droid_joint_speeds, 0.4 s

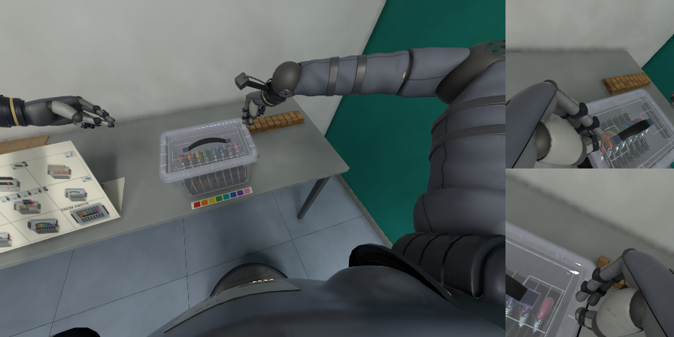R joints 108 44 -111 107 70 -49 76, 582 -113 252, -2 28 -96, 100 5 0, 6, tips 15 36 125, 24 55 126, 6 59 126, -10 40 66, -22 39 60. L joints 67 64 -54 83 124 -66 23, 569 272 336, -26 -81 -52, -96 20 17, 0, tips 15 -42 124, 23 -50 125, 6 -50 125, -10 -41 60, -21 -40 55. Torso joints 683. Base. Camera 121 -17 626, 57 -14 -81, -24 -97 0

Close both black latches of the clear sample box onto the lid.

[-0.29, 0.58, 0.02, -0.15, 0.74, 0.77, -0.87, 1.00, -0.001, 0.011, 0.000, 0.000, -0.004, 0.000, 0.000, -0.013, 0.000, 0.000, 0.000, 0.000, 0.000, 0.000, 0.000, 0.00, 0.00, 0.00, 0.00, 0.00, 0.00, 0.00, 1.00, 0.000, 0.000, 0.000, 0.000, 0.000, 0.000, 0.000, 0.000, 0.000, 0.000, 0.000, 0.000, 0.000, 0.000, 0.000, 0.001, 0.000, 0.000, 0.000]
